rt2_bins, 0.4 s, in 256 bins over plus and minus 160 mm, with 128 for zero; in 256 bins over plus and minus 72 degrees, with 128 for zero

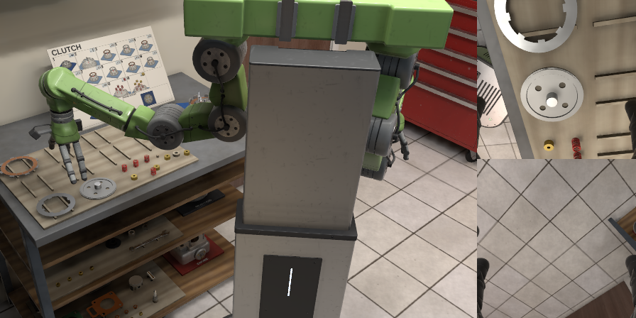R 349 -296 85, 0 0 -100, 0 100 0, 126, tips 18 -74 147, 18 74 147, -18 74 147, -18 -74 147. L 129 631 119, -2 3 -100, 81 59 0, 126, tips 18 98 131, 18 -104 128, -18 -75 146, -18 75 146. Base. Camera -1082 102 976, 83 3 -55, 6 -100 3

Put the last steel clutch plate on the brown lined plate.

0 128 128 128 128 128 128 0 128 128 128 128 128 128 128 128 128 128 128 128 79 155 101 125 126 143 0 128 128 128 128 128 128 128 128 128 128 128 128 128 128 128
